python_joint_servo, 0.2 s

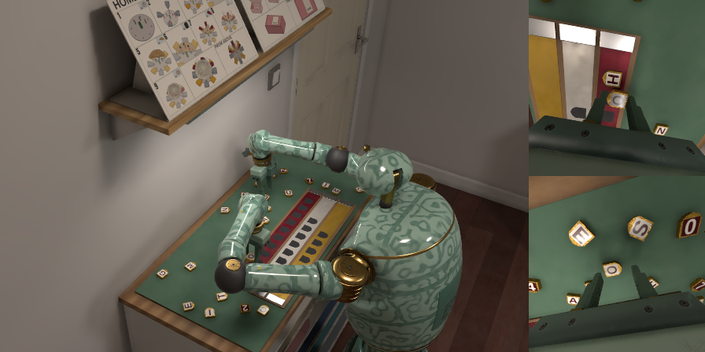R joints 99 9 -69 45 128 -137 -99, 644 -136 48, -15 -2 -99, 9 -100 0, 51. L joints 112 46 -93 116 131 -110 18, 470 187 60, 0 1 -100, 100 3 0, 34. Torso joints 207. Base. Camera -316 1269 1407, 45 -65 -61, -81 -59 3
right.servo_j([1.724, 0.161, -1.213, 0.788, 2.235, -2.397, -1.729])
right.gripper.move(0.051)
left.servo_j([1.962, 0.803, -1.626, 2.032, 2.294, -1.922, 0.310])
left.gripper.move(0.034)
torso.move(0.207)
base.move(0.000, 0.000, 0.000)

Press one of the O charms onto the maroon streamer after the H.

right.servo_j([1.724, 0.160, -1.213, 0.787, 2.234, -2.397, -1.730])
left.servo_j([1.966, 0.747, -1.644, 2.062, 2.277, -1.878, 0.431])
left.gripper.move(0.024)
